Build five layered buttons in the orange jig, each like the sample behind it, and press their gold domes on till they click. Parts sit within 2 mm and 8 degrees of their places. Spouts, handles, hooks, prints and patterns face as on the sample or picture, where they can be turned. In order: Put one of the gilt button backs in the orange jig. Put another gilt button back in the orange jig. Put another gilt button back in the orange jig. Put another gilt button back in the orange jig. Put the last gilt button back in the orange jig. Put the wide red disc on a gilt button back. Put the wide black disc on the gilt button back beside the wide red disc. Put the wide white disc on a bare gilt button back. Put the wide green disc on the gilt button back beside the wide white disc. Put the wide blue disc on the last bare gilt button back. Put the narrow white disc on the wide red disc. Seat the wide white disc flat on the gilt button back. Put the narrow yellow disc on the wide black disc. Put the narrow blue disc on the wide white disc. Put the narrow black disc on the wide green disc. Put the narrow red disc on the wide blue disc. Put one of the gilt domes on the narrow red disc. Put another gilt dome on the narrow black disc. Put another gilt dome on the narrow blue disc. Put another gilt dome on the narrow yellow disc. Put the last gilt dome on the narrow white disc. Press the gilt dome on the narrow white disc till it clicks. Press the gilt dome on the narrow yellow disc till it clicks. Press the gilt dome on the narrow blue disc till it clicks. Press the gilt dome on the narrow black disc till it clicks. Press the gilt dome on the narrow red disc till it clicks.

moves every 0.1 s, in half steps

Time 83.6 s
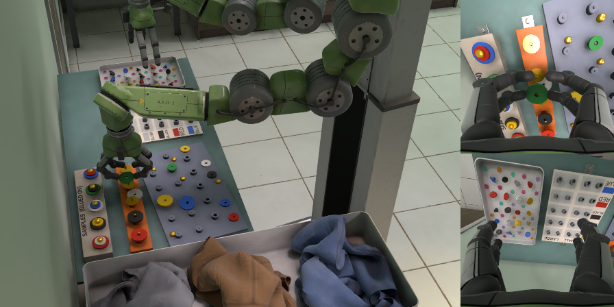C541 R438758666500600500538500408126t518426647i518574647m482574647r482426647e510719650 L436784560500599512600499505015t518519628i518488627m482475630r482524630e514719553

hold
L501500498
L500502500
L500510513499500504500
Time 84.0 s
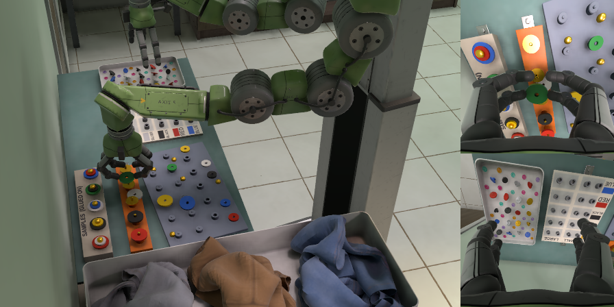C541 R438758666500600500538500408126t518426647i518574647m482574647r482426647e510719650 L436784560500599512600499505015t518519628i518488627m482475630r482524630e514719553

L503518525498500509500
L503522525500500510500
L502520517500500510500
L502518507
